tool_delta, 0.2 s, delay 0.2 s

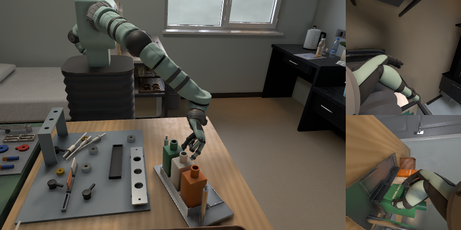R 67 499 657, -54 76 -38, 43 -14 -89, 31, tips 13 10 104, 13 69 106, 5 38 53. L -249 657 1602, 90 10 -43, -3 -96 -27, 81, tips 13 10 103, 18 -89 104, 3 -90 105. Base. Camera 1469, 2 47 88, 100 -4 0

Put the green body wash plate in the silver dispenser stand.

R502499505500500500485t501517497i501482498m500500500 L500500500500500500500 B500500500
